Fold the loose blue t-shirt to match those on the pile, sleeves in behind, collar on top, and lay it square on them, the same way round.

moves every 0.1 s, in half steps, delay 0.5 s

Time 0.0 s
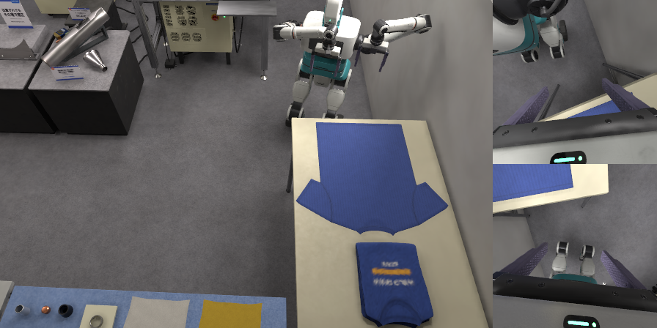C556 R601858651500600500406500535128e540816687 L665857657500600500594500465128e733807686

hold
R496490492497498500500
R490476483492496501500e499472519
R482458470483494503500e501448537
R474438457475490504500e501448540
R471428450472488505500e501462530
R471428448470488504500e498472523
R471428448470490504500
R472428449472490505500
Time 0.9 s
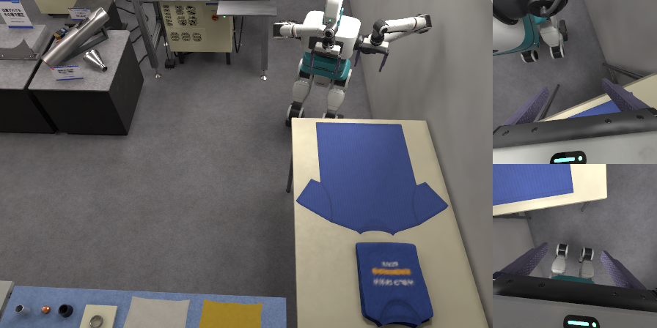C556 R599855648499600496406501533128e540814689 L665857657500600500594500465128e733807686

R472426449471488506500
R472428449471488506500
R471426450470490504500
R472426449470490504500
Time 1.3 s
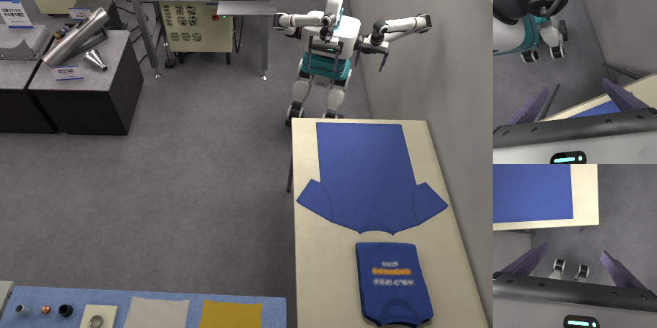C556 R593839637498597475403504524128e540805696 L665857657500600500594500465128e733807686

R472424449471488506500
R472424449471488506500
R474424450470490504500
R473424452470490504500
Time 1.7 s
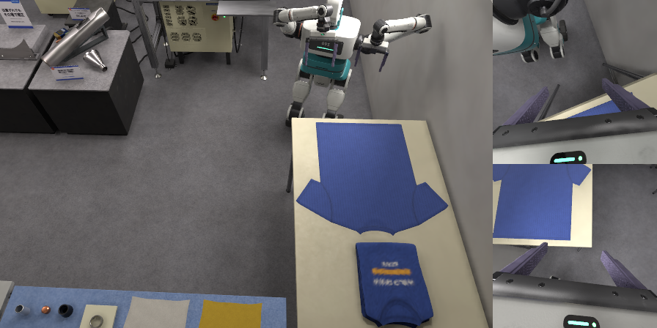C556 R587823626497589455401504515128e541801700 L665857657500600500594500465128e733807686

R476434458475490504500
R481450467480492503500
R491470479486496502500
hold
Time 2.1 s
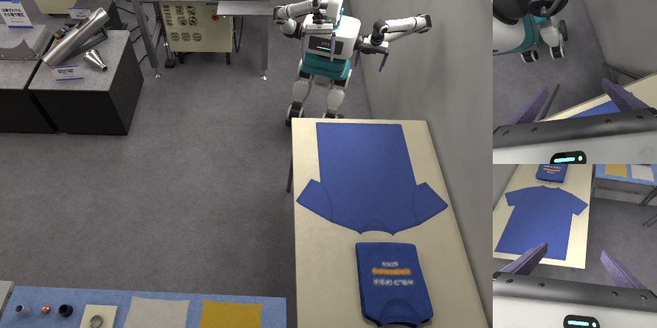C556 R580806614499577436400503505128e541799702 L665857657500600500594500465128e733807686

hold
hold
B501500497
B503500490
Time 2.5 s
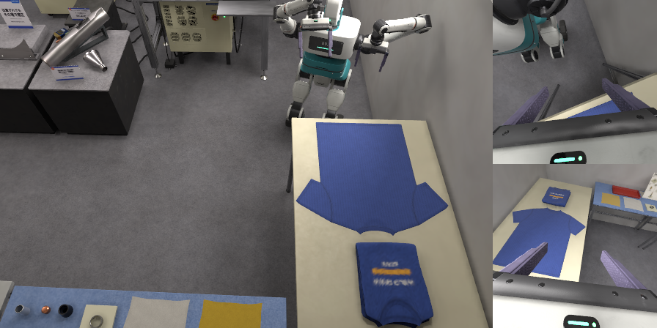C556 R576793606502566425400500498128e541798703 L665857657500600500594500465128e733807686

B506500480
R497502500 L498500499 B509500470
B512500461
R497500500 B514499453
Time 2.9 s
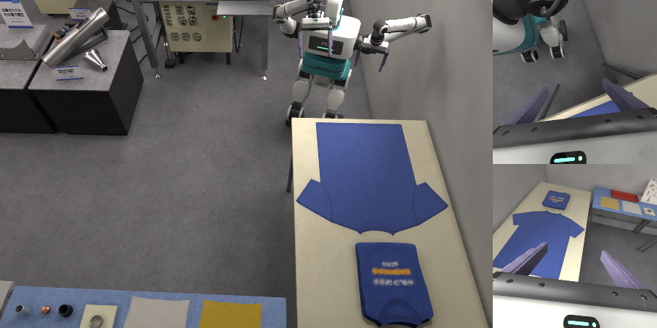C556 R576793606502564423400500498128e540798703 L665857657500600500594500465128e733807686

B516499445
R497500500 L497500500 B518499438
B520499433
B521498428
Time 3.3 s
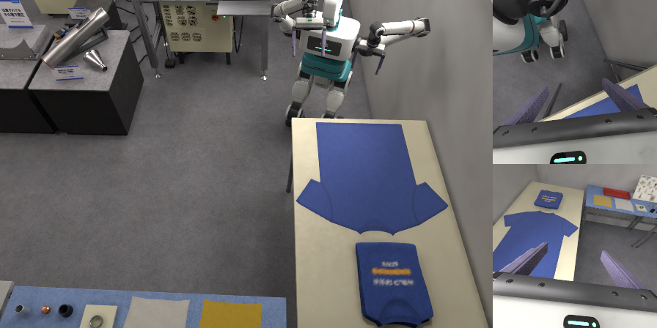C556 R565793607496564423400500505128e537798706 L658857652500600500591500458128e728807677

B522498424
R499500502 B523498422
B523499422
B523499422
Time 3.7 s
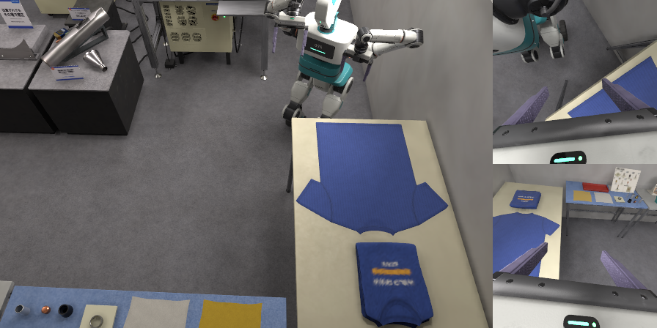C556 R538793613483564425403500523128e529798714 L638857640500600500582500443128e713806655

L500500500 B522498424
B521498427
B520499431
B519499436
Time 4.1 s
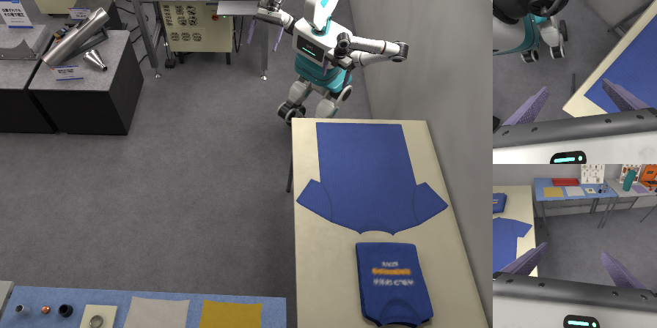C556 R506793628466564431411500545128e521798728 L609857631500600500566500425128e686806628

B517499443
B515499450
B512500458
R501500498 L503500500 B510500467
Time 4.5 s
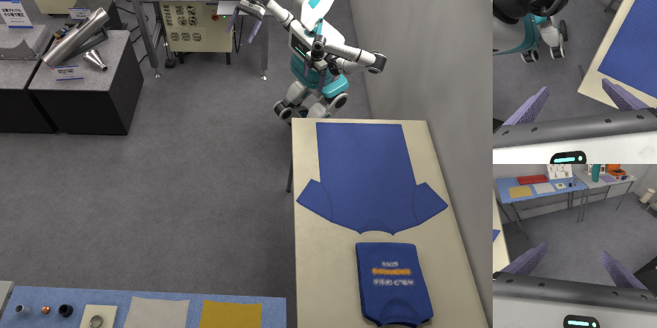C556 R478793649451564441423500564128e516798744 L580857629500600500547500412128e653806607

B507500477
R501500498 B504500486
R502498497 L501500498
B504500500
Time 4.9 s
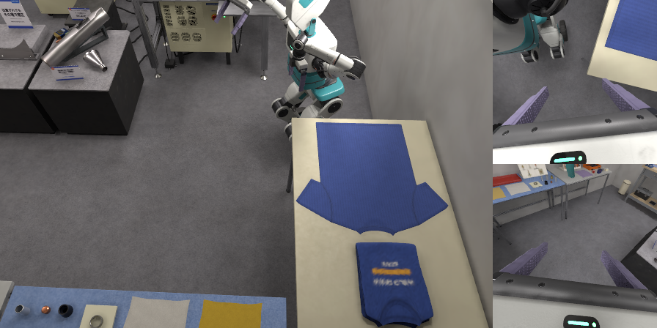C556 R462793669442564450435500576128e515798757 L558857631500600500531500405128e625806597

B510500501
B518500500
B524500500
B530500500
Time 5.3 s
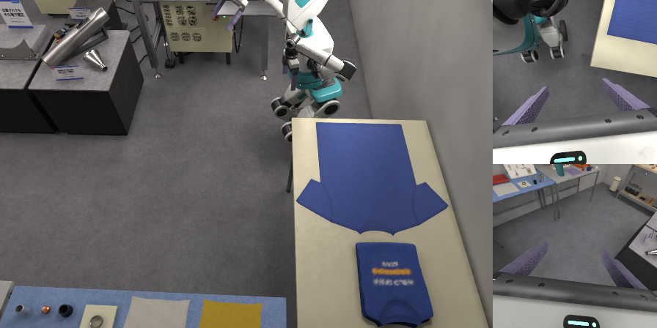C556 R457793676439564454440500580128e516798762 L550857633500600500525500403128e613807594

L500500500 B535500500
B541500500
B546500501
B551500501
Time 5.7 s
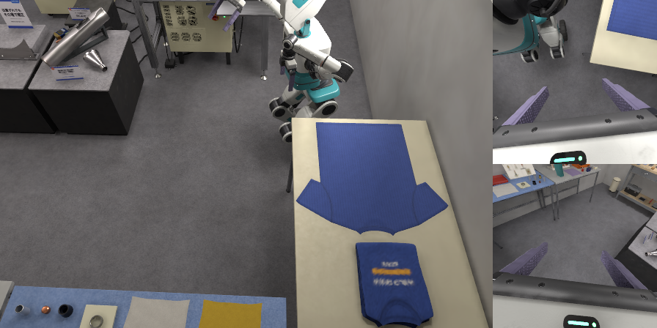C556 R452792675438564454440500580128e512798760 L546857631500600500525500403128e609807593

B555500500
B559500500
B562500501
B565500501
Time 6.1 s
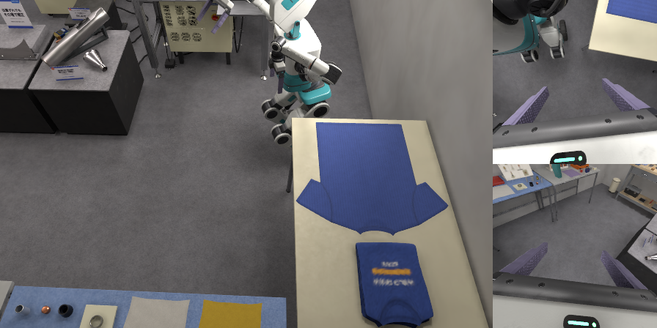C556 R436792670438564454440500580128e497798756 L530857627500600500525500403128e594807589

B567500500
B569500500
B571500501
B572500501
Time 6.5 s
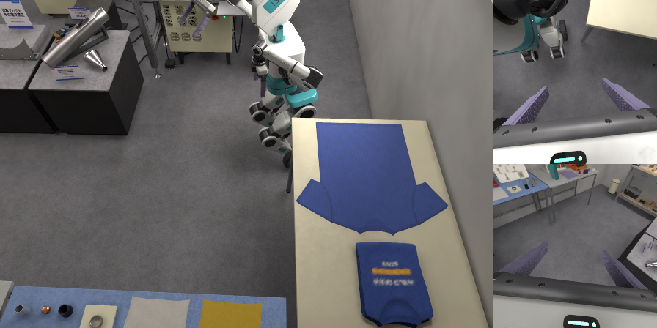C556 R411792664439564454440500580128e474798750 L505857621500600500525500403128e571807583

B571500501
B570500501
B569500500
B568500500
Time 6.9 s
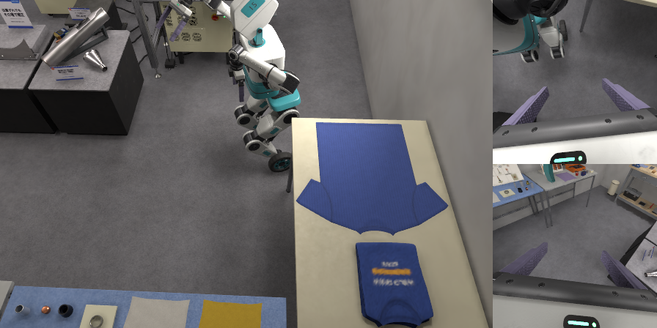C556 R382792656439564454440500580128e445798742 L476857613500600500526500403128e542807576

B566500501
B563500501
B559500500
B555500500
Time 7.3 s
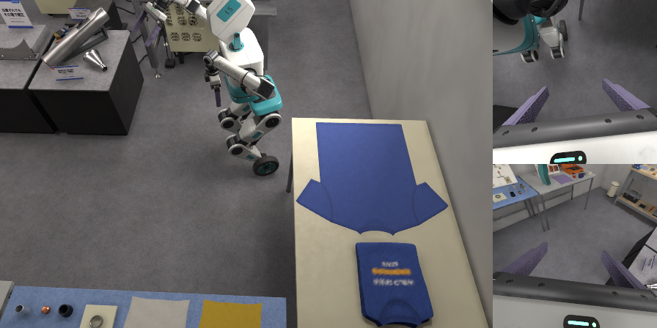C556 R351792647439564454440500580128e414798734 L446857604500600500526500403128e512807568

B551500501
B547500501
B541500500
B536500500
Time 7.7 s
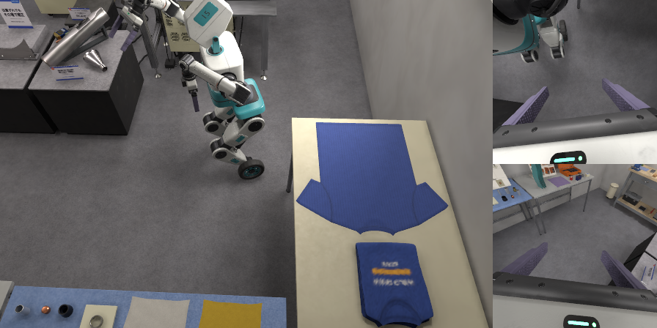C556 R323793639439564454440500580128e385798726 L418857597500600500526500403128e483807560

B530500500
B524500500
R502500501 B518500500
B511500500
